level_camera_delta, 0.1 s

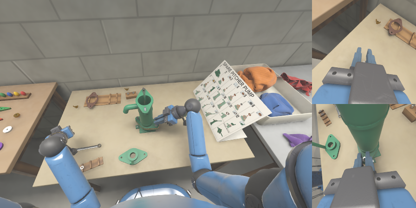R 6 617 379, -74 67 5, 7 0 100, 12. L -482 607 313, -45 64 62, 81 0 58, 18. Base. Camera 716, 0 78 63, 100 0 0

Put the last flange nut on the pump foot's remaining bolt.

R497504497499499500497 L500500500 B500500500
